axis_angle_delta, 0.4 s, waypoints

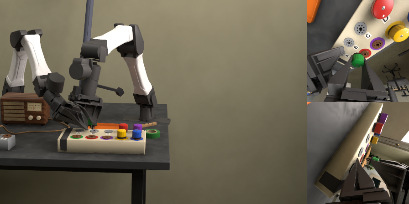R 415 136 59, 55 72 -41, -11 56 82, 0. L 456 176 100, 14 -18 -97, 80 60 1, 30. Camera 2119 641 618, -96 -15 -25, -16 99 2

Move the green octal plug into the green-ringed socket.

right position: 0.0 0.0 0.0; rotation: -0.12 -0.09 -0.99 0.1
left position: 2.0 -2.5 0.3; rotation: -0.02 0.00 1.00 22.9; gripper: 2.6
